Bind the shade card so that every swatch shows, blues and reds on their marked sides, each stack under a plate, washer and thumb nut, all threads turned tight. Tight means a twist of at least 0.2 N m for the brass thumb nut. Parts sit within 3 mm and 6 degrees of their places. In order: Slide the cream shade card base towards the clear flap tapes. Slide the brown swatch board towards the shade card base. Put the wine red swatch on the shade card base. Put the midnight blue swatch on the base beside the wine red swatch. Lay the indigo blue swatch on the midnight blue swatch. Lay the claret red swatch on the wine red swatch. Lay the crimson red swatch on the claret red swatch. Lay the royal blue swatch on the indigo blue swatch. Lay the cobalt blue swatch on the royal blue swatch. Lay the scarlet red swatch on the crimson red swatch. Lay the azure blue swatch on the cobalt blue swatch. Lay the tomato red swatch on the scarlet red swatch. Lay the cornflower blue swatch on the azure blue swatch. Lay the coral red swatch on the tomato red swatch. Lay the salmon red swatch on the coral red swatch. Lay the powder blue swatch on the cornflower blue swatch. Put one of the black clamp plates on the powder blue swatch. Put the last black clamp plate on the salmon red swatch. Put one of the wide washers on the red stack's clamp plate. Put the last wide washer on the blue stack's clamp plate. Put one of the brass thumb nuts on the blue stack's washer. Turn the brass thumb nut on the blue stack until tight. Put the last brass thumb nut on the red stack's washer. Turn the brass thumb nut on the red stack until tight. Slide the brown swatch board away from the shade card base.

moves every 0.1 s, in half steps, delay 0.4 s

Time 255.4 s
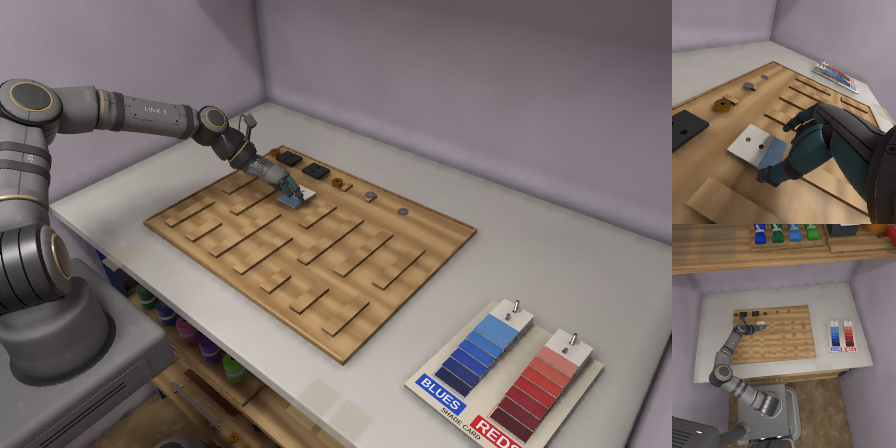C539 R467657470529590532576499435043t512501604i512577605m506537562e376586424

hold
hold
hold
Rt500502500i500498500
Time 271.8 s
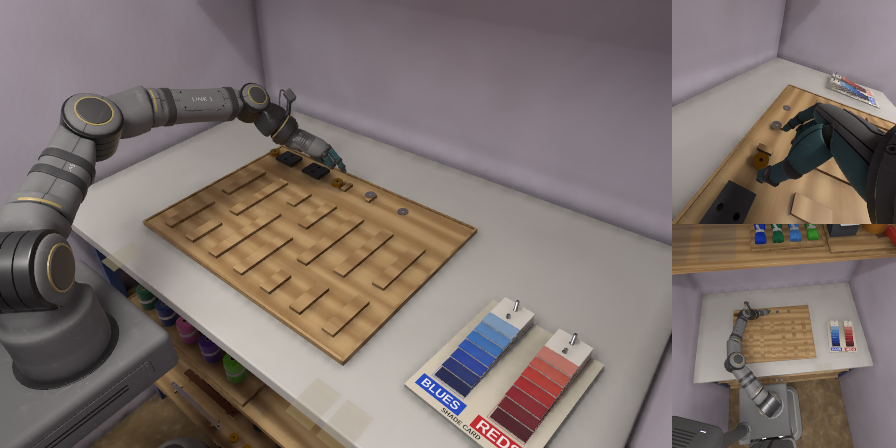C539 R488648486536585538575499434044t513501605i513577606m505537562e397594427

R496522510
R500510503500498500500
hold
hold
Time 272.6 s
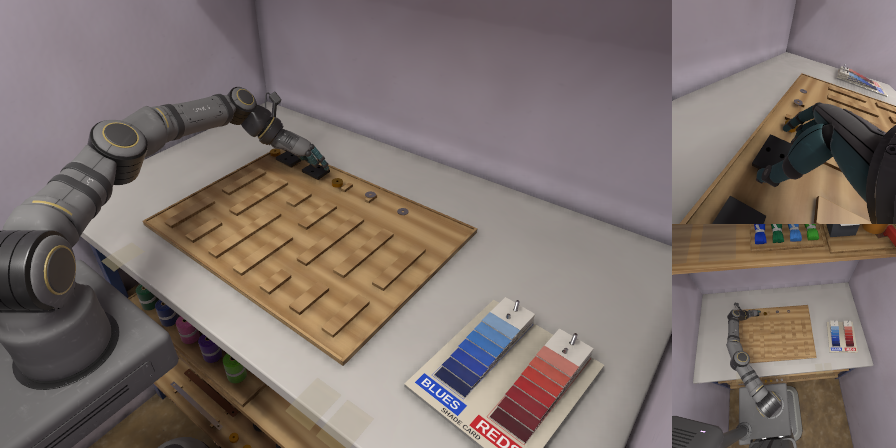C539 R480656499535585539576499435044t513501605i513577606m505537562e403607429

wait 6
R501508499
R503518500
R504526499
R503526500
R501522499
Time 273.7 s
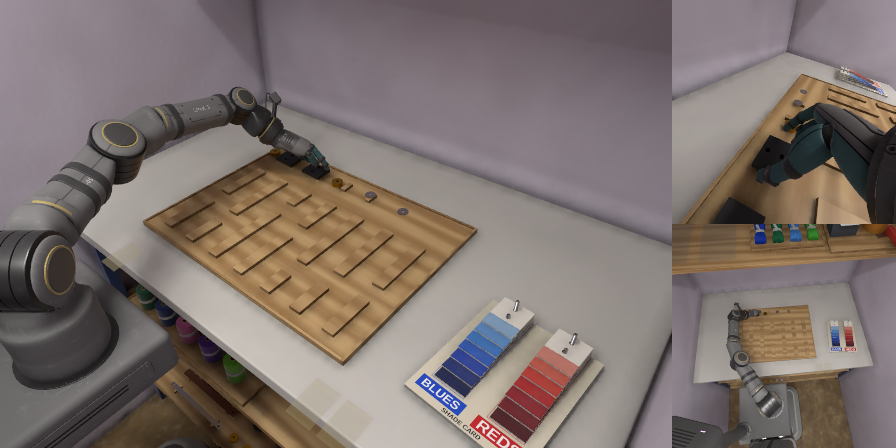C539 R480656499535585539576499435044t513501605i513577606m505537562e402607429

R501516499
R501510499
hold
hold
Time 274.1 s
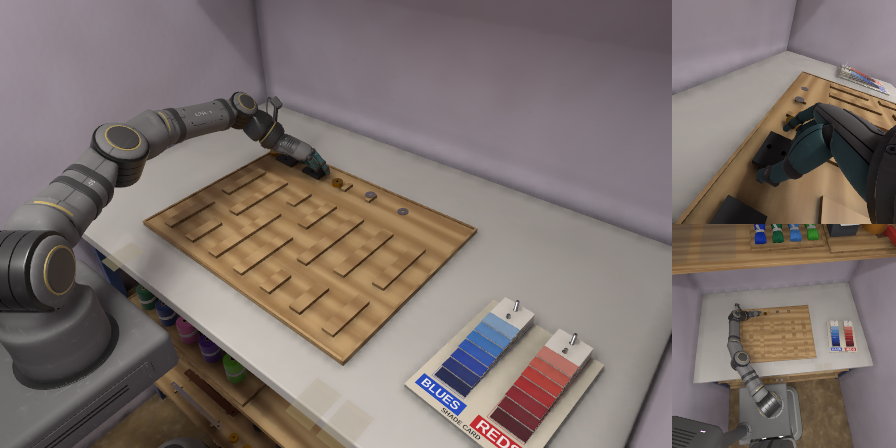C539 R480659499535585539576499435044t513501605i513577606m505537562e403609429

hold
Rt500502500i500499500
Rt500504500i500496500
Rt500504500
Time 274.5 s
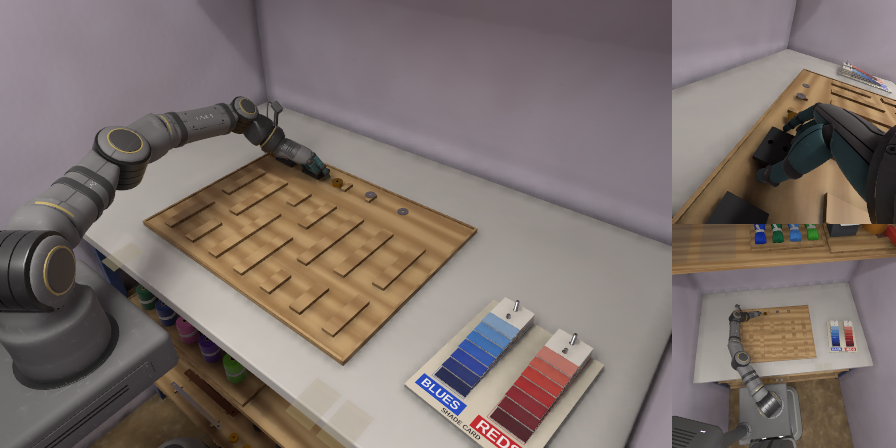C539 R480662499535585539576499435044t513501605i513577606m505537562e403610430

Rt500504500i500497500
Rt500504500i500497500
Ri500496500
Rt500503500
Rt500503500i500496500
Rt500504500
Rt501509500i501490500m500500498
R501496499t501514499i501485499m500500497
R501476496t501514499
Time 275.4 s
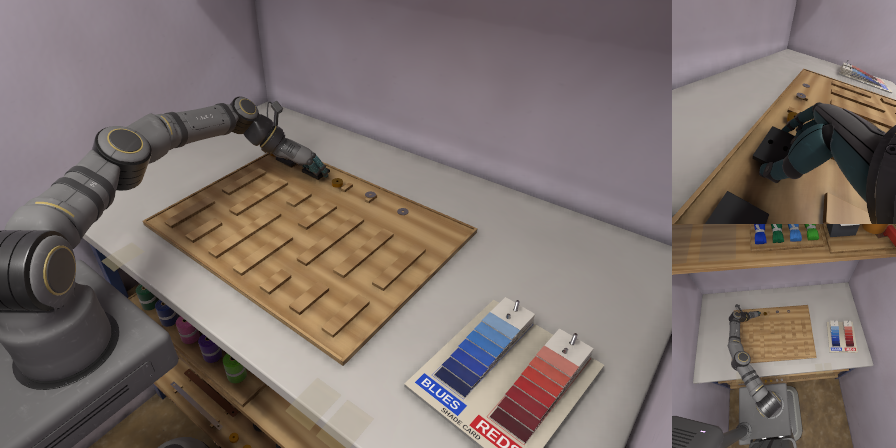C539 R480662499535585539576499435034t513507605i512571606m505537562e403610430

R507454490t500516498i501485498m500500497
R518428473m500500497
R532418453500502500500
R552428425m500500497
R570446401500504500500
R581470384
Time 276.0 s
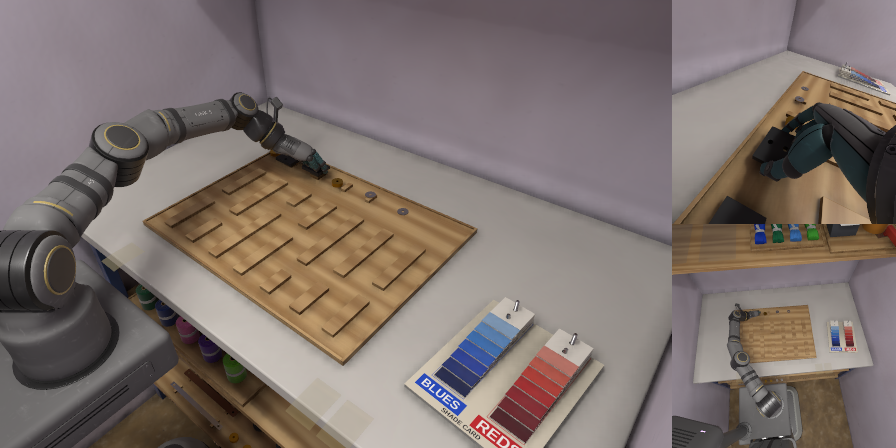C539 R481658499535585539576499435032t513508605i512569606m505537559e403608430

R587486375t501515498m500500498
R588496374500502500500
R590498372500504500500
R591500371m500501499
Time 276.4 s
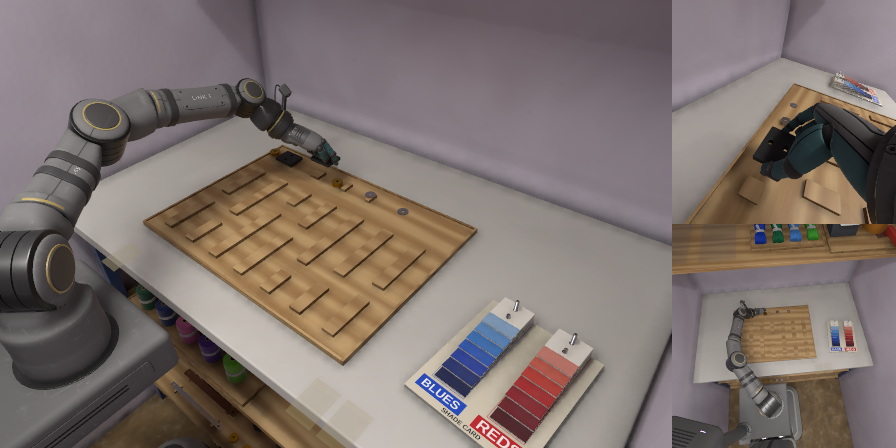C539 R489647488536585539575499434032t512508604i512570606m505537555e399597428

R590500372500504500500
R590500372
R590498372500504500500
R590498372
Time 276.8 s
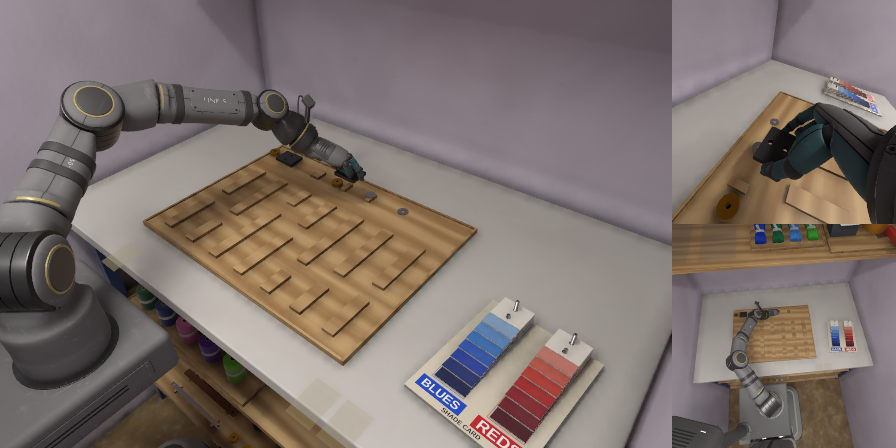C539 R503646468536585539574499433032t512508604i513569606m505537554e401588425

R590498372500504500500
R590500372
R590498372
R590498372500504500500
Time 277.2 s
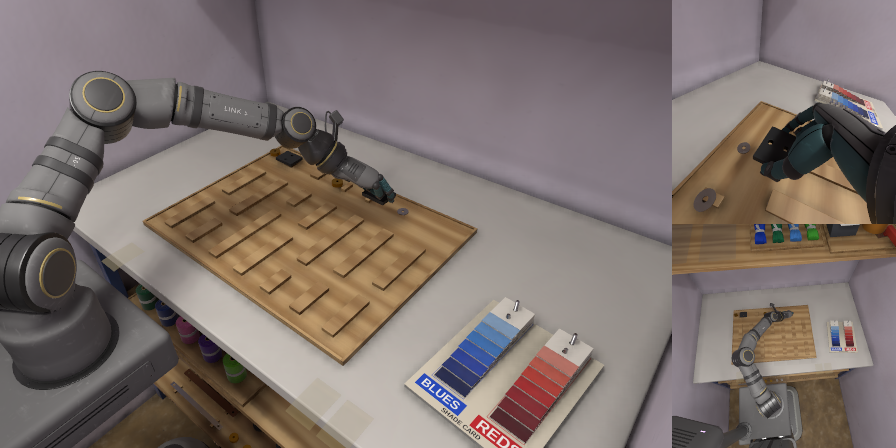C539 R517646448536585538573499432033t512508604i513569606m505538553e408583421

R590498372
R588498374
R588500374500502497500
R590498372500504497500
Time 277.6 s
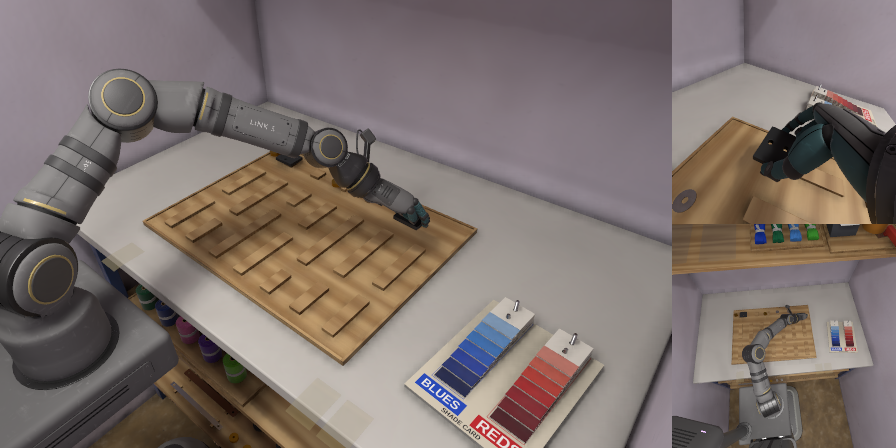C539 R531646429537585537572499431033t512508604i513569606m505538553e420580414

R588500374
R587500375500504500500
R581500381
R570504398
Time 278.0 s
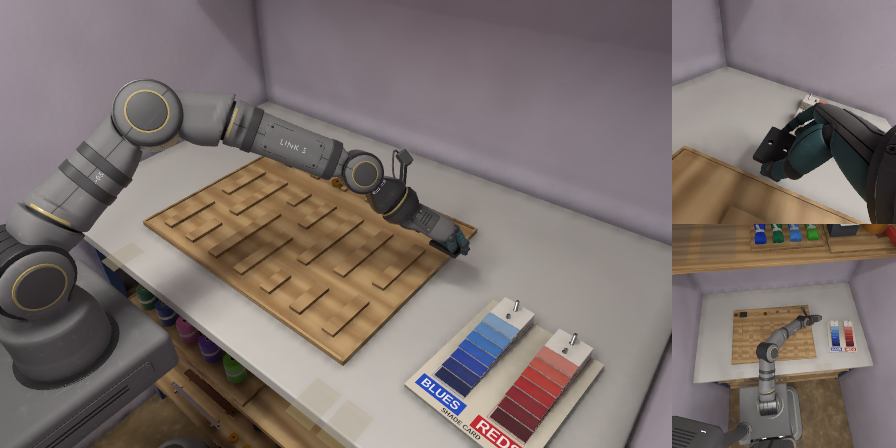C539 R545646409538585537571499430033t512508604i513569606m505538553e433579404

R555506419
R534512449
R517514474
R506514491
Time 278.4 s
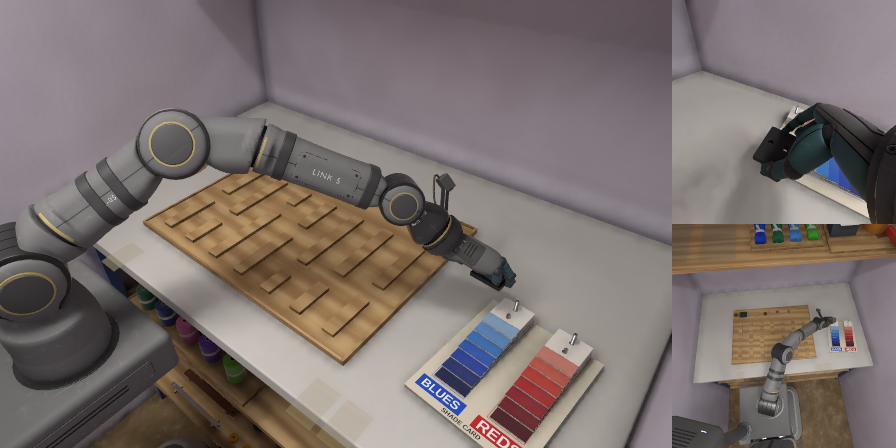C539 R559646390538585536570499428033t512508604i513569606m505538553e445583392

R501512499
hold
hold
hold
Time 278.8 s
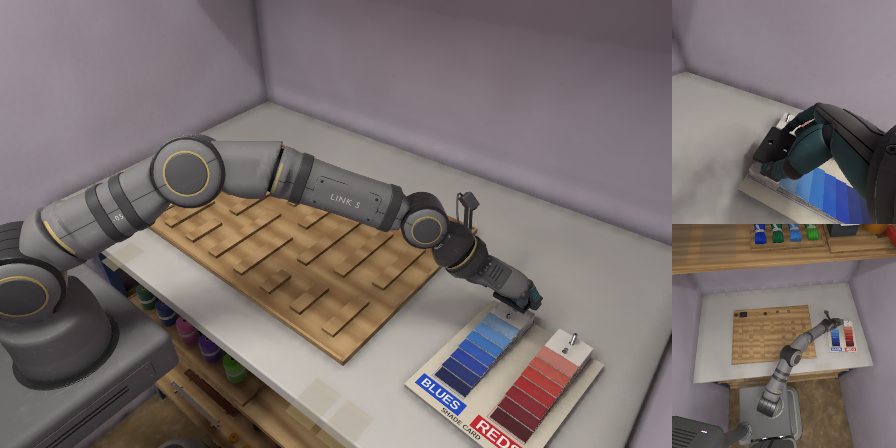C539 R564648382538585536570499428033t512508604i513569606m505538553e450588384

hold
hold
Rt502516498
hold
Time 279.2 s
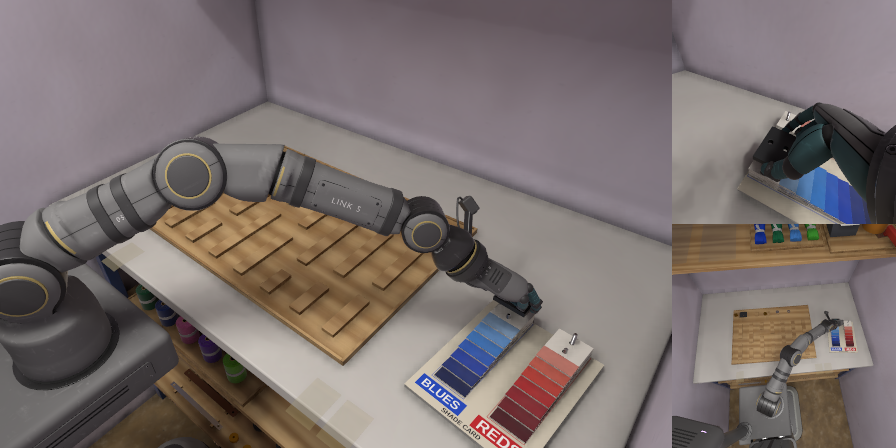C539 R564650382539585536570499428033t512508604i513569606m505538553e451589383

R499500501
hold
hold
hold
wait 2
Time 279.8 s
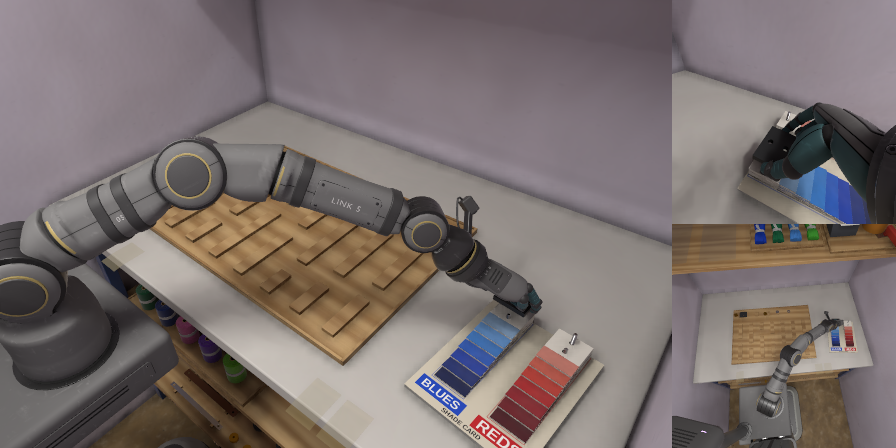C539 R564650382539585536570499428032t513508604i512570606m505538553e451589384

hold
R500502500499500501500
R500506500
R500510500
R500512500499498501500
R500510500
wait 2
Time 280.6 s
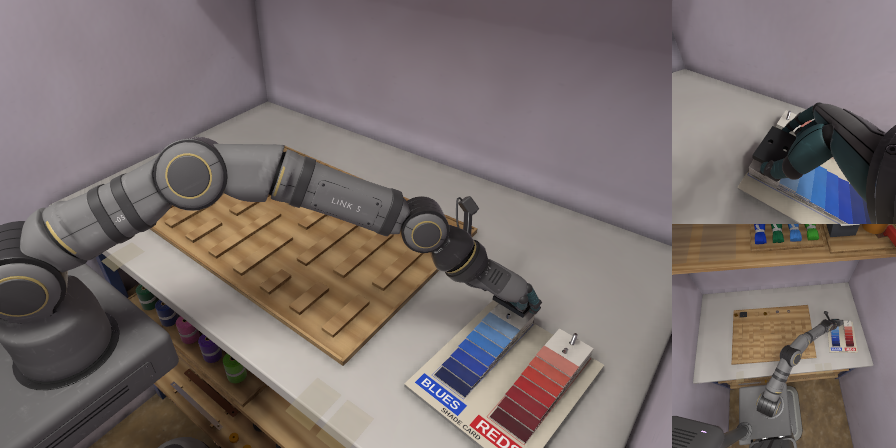C539 R564650382538585536570499428032t513508604i512570606m505538553e451590384

R497502500
R499502501
Rt500515498
R499502501
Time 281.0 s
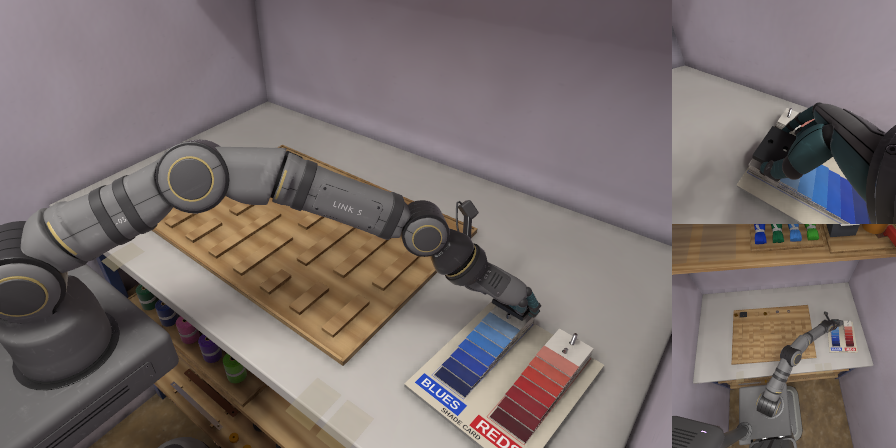C539 R564652382537586536570499429032t513508604i512570606m505538553e451590384

R500502500
R500504500
hold
hold
